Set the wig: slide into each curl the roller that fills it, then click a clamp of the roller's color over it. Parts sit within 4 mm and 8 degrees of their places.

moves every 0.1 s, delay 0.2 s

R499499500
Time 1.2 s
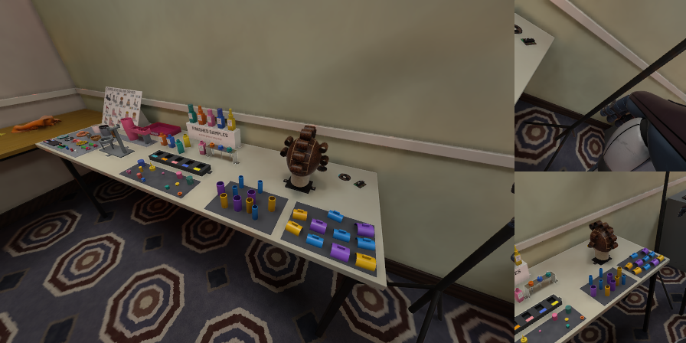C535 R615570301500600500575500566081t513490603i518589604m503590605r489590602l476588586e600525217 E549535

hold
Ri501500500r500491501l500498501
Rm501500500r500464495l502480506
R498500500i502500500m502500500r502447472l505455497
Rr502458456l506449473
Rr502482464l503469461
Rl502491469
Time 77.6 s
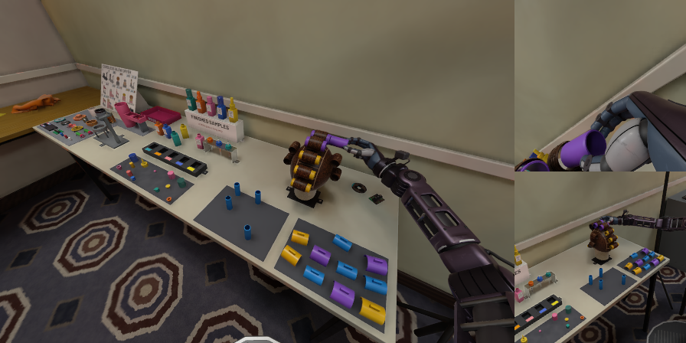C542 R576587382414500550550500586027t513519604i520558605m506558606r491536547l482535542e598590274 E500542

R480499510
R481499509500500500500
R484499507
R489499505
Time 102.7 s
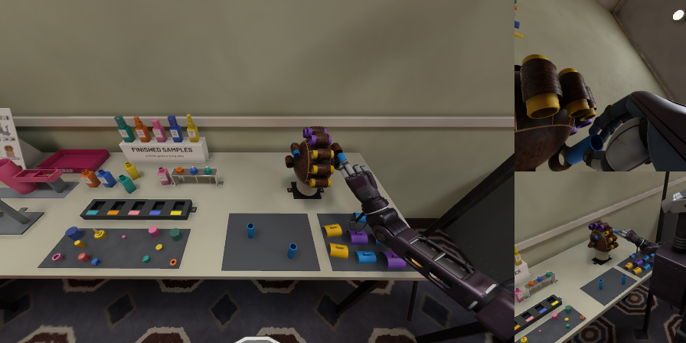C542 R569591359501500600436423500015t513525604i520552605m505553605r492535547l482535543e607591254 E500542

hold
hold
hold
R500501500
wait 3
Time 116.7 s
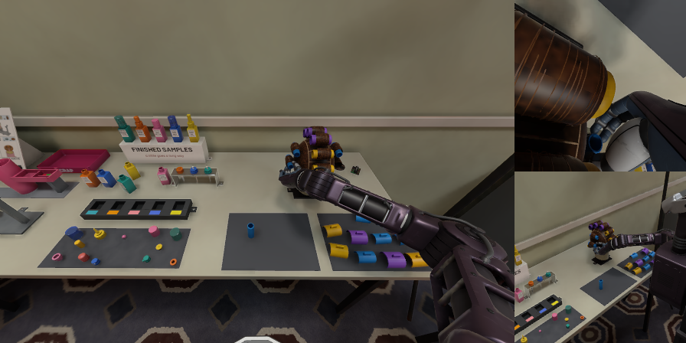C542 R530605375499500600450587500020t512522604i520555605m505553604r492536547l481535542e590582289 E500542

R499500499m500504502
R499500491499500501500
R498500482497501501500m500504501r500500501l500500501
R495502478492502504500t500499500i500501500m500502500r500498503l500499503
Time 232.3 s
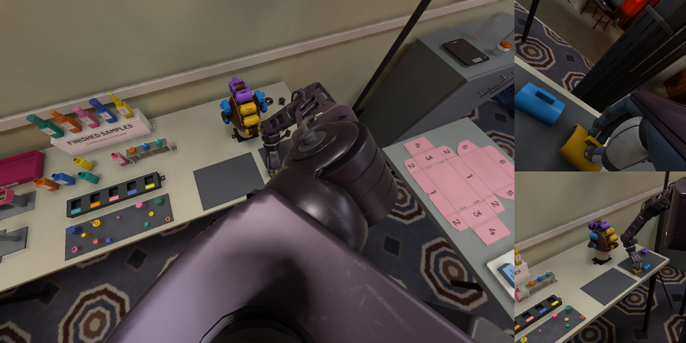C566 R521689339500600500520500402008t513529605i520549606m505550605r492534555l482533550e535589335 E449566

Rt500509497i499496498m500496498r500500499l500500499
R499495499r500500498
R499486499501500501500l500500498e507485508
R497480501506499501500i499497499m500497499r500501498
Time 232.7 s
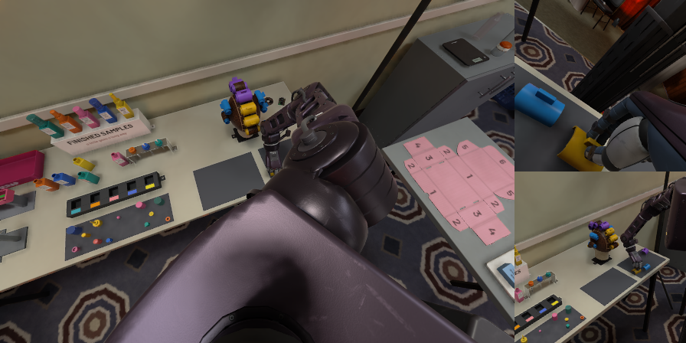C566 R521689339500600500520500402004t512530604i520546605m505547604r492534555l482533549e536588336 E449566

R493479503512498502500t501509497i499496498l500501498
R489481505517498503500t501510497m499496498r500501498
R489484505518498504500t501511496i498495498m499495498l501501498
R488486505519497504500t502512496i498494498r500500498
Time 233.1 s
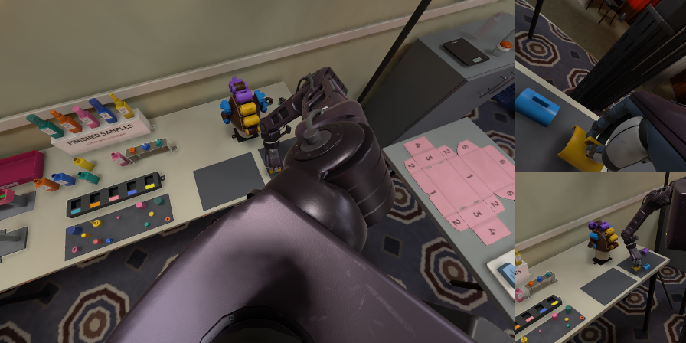C566 R519681340498599512522512403002t512531604i520545605m506547604r492535552l482534547e542577340 E449566

R488487506519497504500t502513496m500495498
R489488506519498505500t502514495i499493497m500494497r499500498l500500499
R490489506519498505500t502515494i498492497m500493497l500500499
R490490505518497505500t502516494i498491497r500501498l500500499
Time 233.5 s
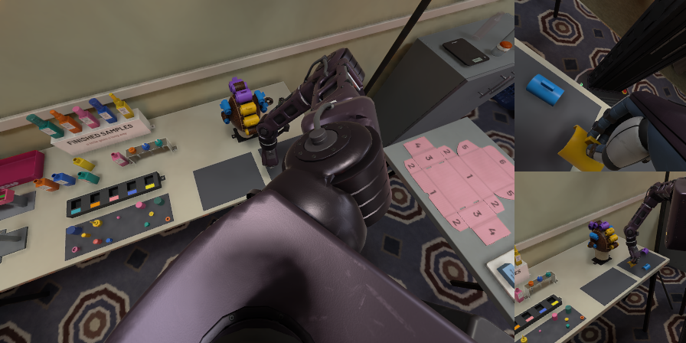C566 R514675344491592538524539411001t512532604i520545605m505546604r492535550l482534546e546571341 E449566

R490490506519497505500t502518492i498491496m499492496l500500499
R491490505519498506500t502519492i498490496
R491490505519498506500
R492491505519498506500
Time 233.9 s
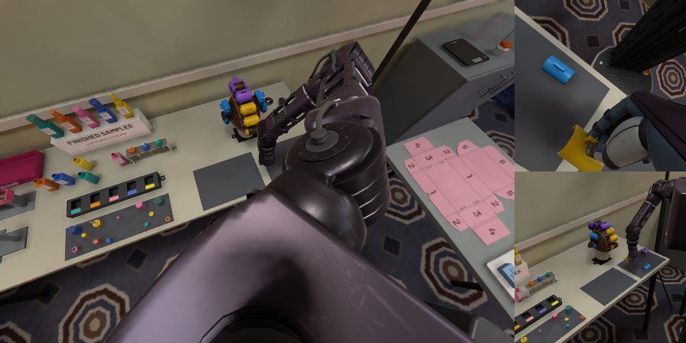C566 R510671347484580557523560423001t512532604i519545605m506546604r492535548l482534544e549569340 E449566

R492492505519498506500i498489496m499491496r499501499l500501499
R493492504519498506500
R493491503519498507500
R493492503519497507500
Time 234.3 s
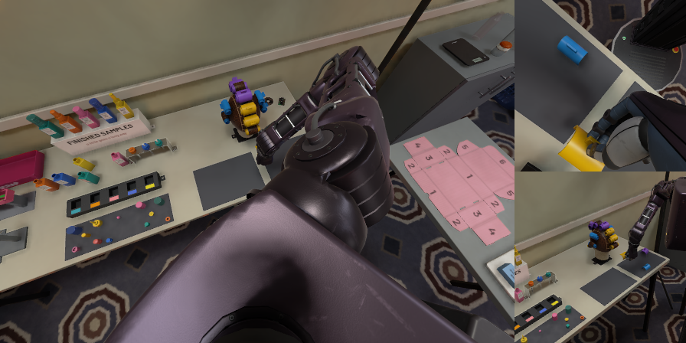C566 R507667350476561576519580442000t512532604i519545605m505546604r492536548l482535544e551571339 E449566

R494492503519497507500
R494492503519498507500
R494492503518498507500
R494493505518498506500
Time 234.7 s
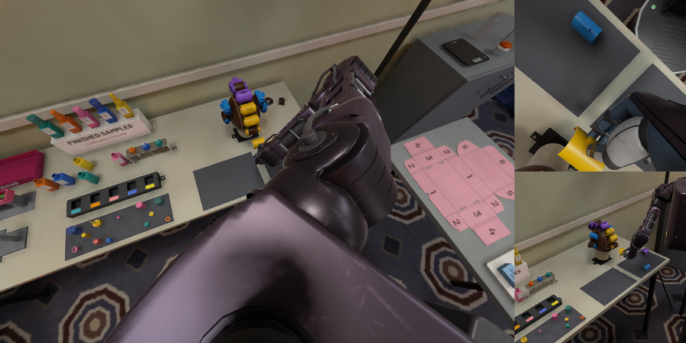C566 R504662352468532589511595469000t512532604i519545606m504545605r491536547l482535543e551576337 E449566

R494494507517498506500
R494496508513499505500
R494498508
R496499507
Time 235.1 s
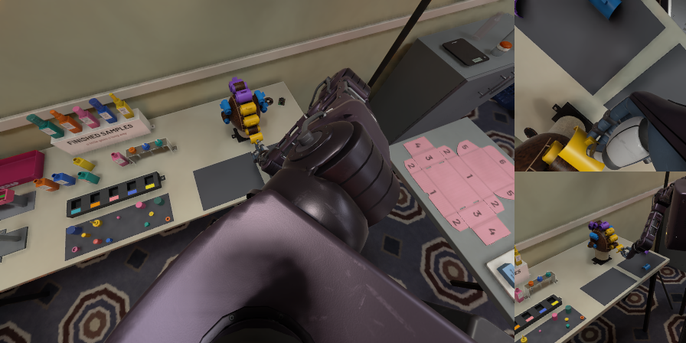C566 R502659354464509593503600491000t512532604i519545606m504545605r491536547l482535543e550581335 E449566

hold
hold
Rt501520492i498490495
hold
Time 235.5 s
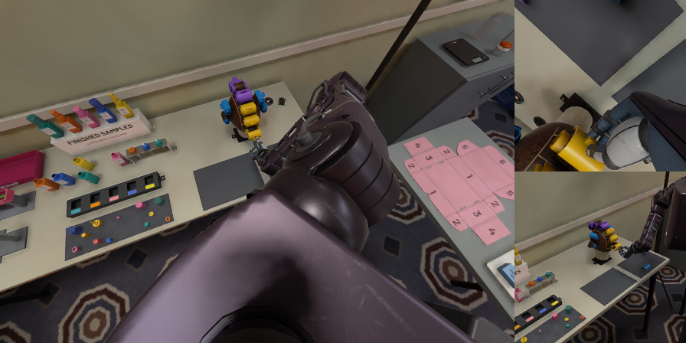C566 R500658357464504593501600497000t512532604i519545606m504545605r491536547l482535543e549582335 E449566

R499500501
R498500504499501500500
R497500507498502500500
R495500510
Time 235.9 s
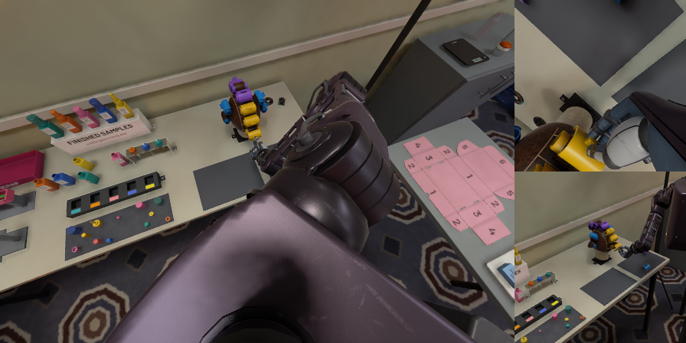C566 R500659357464504593501600496000t511532604i519545605m504545605r491536547l482535543e549582335 E449566

R495500511
R495500510
R495500510
R494500511
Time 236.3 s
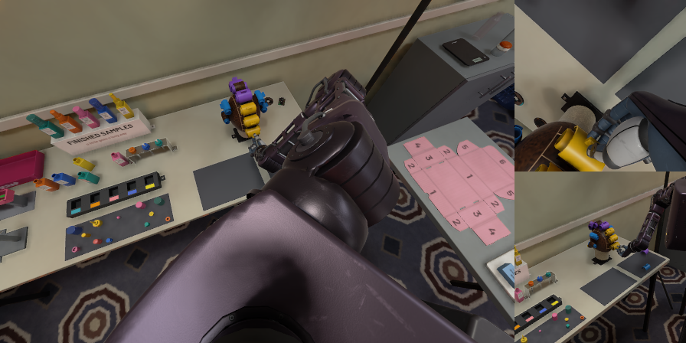C566 R499659362466505594501600495000t511532604i519545605m504545605r491536547l482535543e548581336 E449566

R494500513
hold
R494501512t503521491
hold
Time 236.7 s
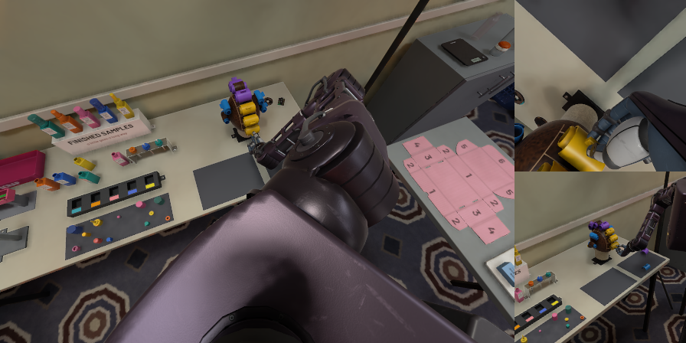C566 R498659365465506594501600494000t511532604i519544605m504545604r491536547l482535543e547581338 E449566

hold
R497500504
R500500497e500498501
R501500496
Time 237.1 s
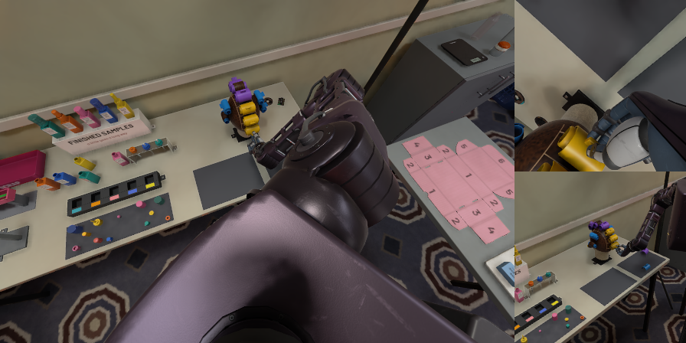C566 R498659365466505594501600495000t512532604i519544605m504545604r491536547l482535543e547581338 E449566

hold
R500499496
hold
hold
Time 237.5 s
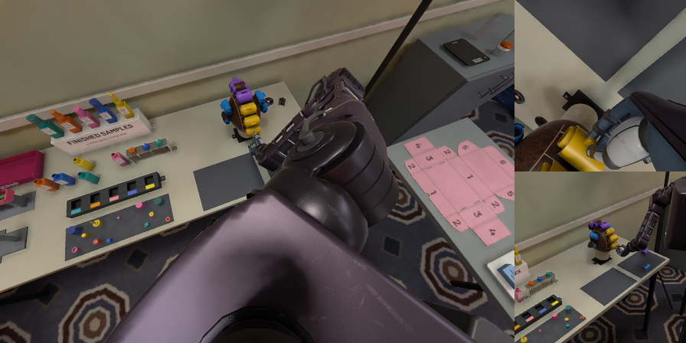C566 R499659362466505594501600495000t512532604i519545605m504545605r491536547l482535543e548580336 E449566

R499500499
R499500501
R499500501
hold
hold
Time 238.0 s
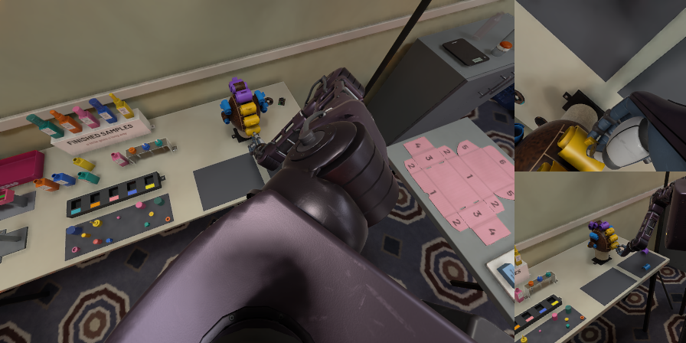C566 R499659363465505594501600495000t512532604i519545605m504545604r491536547l482535543e548580337 E449566

Rt501511496i499495498m500496498
Rt500501500i500500501m500499500
Rt500498500i500502500m500502500
Rt500496500i500505500m500504500
Rt501493499i500509500m500509500r500500501l500500501
Rt501493500i501508500m501510501r500498505l501498503
Rt501496500m501506501r500499503l500499503
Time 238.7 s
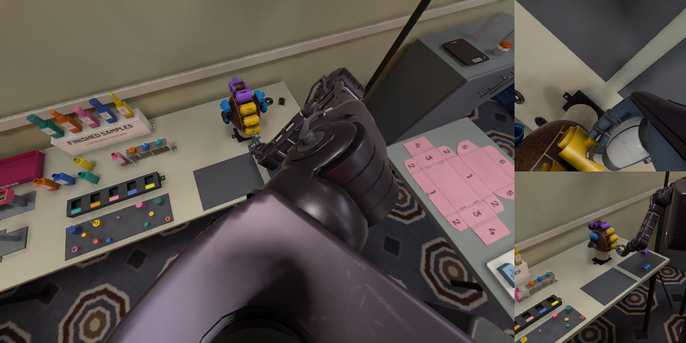C566 R499659363466505594501600495007t511528605i519548605m504548604r491536547l482535543e548580337 E449566

Rt500499500m501501500r501498503l501498504
R501499495t500501500r501498503l500499503
R505499488500501501500l501499502
R510501486499504504500r500500502l500500501
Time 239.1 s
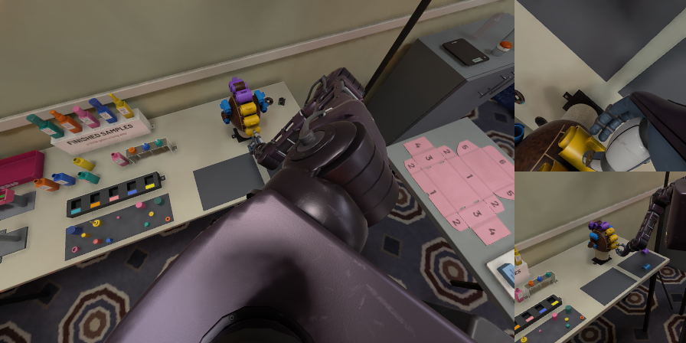C566 R499659363466505594501600495019t512523604i520555605m505555605r491535551l482534547e548580336 E449566

R514502491497508509500l500500502
R515503497495512512500r500500501
R516504501494513514500r500500501
R516504503495514514500
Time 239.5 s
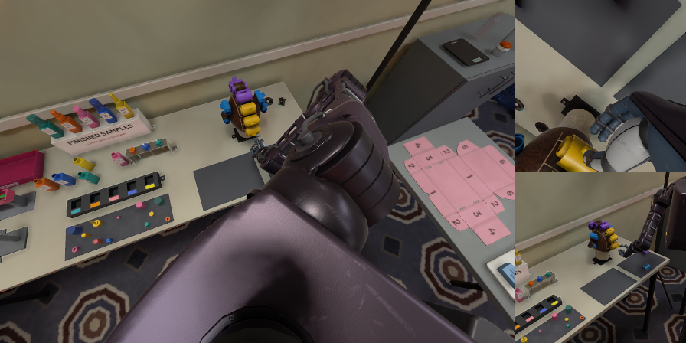C566 R502659359471505595494600493018t512524604i520555605m505555605r492533554l482533549e550581335 E449566

R515504504495514513500
R516505504495514513500
R515504505495513513500
R516504505495513513500
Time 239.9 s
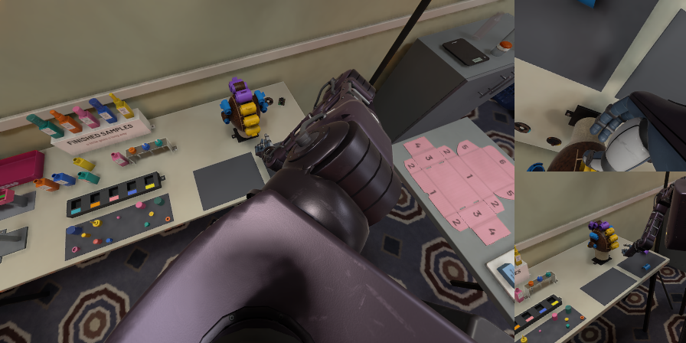C566 R511661361491510599470595488018t512524604i520555605m505555605r492533555l482533550e554579334 E449566

R515504506495513514500
R516504507496514513500
R516504506496514513500
R516504506495514513500
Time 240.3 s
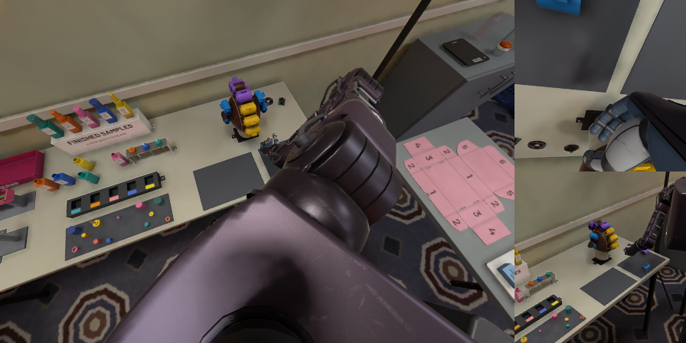C566 R517663363505516599453587489018t512524604i520555605m505555605r492533555l482533550e556578334 E449566

R515504506495513513500
R516503507495513514500
R516503507495513513500
R516504507495514513500
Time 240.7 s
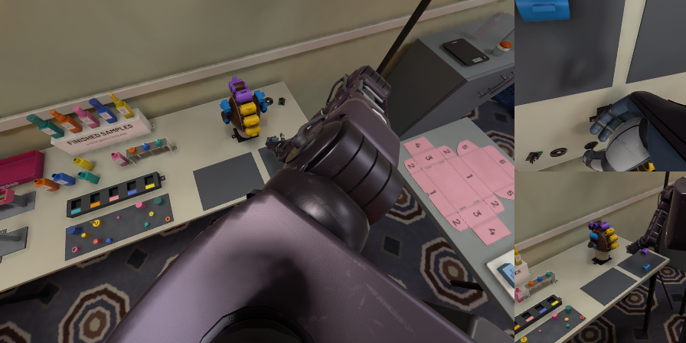C566 R525665366521525595435576495018t512524604i520555605m505555605r492533555l482533550e559576333 E449566

R516504507496514513500
R516503507496514513500
R515503507495514513500
R516503506495514513500
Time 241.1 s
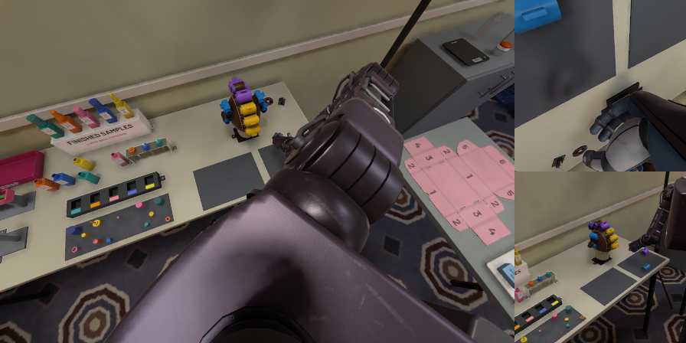C566 R532668369533536587422562504018t512524604i520555605m505555605r492533555l482533550e561574332 E449566

R516503507496514513500
R516503507495514513500
R515503507495514513500
R515502507496514513500
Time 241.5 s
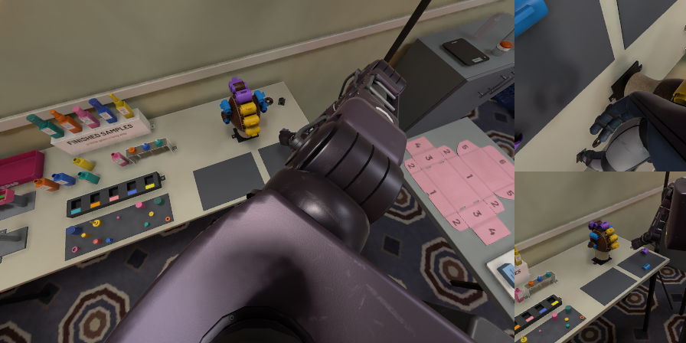C566 R539669371542549577413547517018t512524604i520555605m505555605r492533555l482533550e563572332 E449566

R515502507496514513500
R515502507495514513500
R515503507495514513500
R515503506495514513500
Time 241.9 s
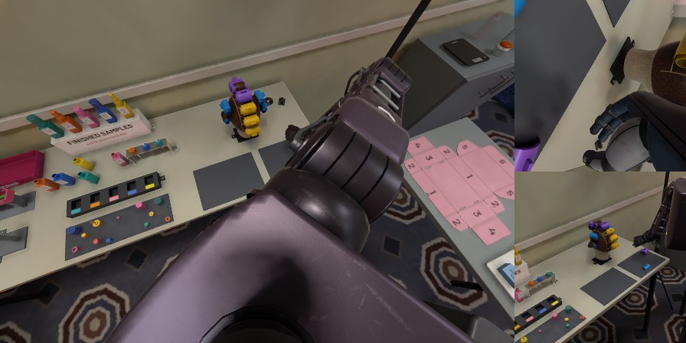C566 R547671374546564562411530535018t512524604i520555605m505555605r492533555l482533550e565571331 E449566

R514502506495514513500
R514502506495514512500
R514502506496515512500
R513503506496515512500
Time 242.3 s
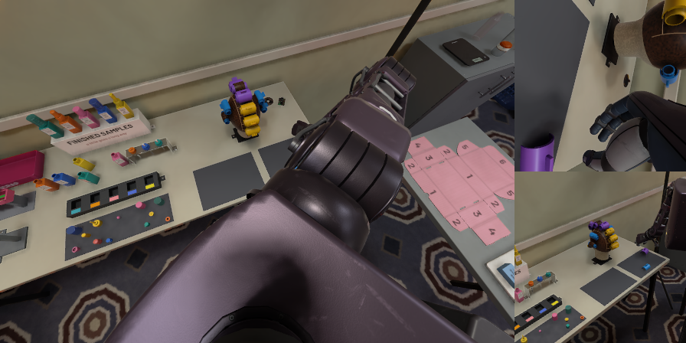C566 R553673377544575550415518549018t512524604i520555605m505555605r492533555l482533550e566570331 E449566

R512503506495515513500
R512504505495515512500e498504500
R512504505495515512500
R510506505496515511500
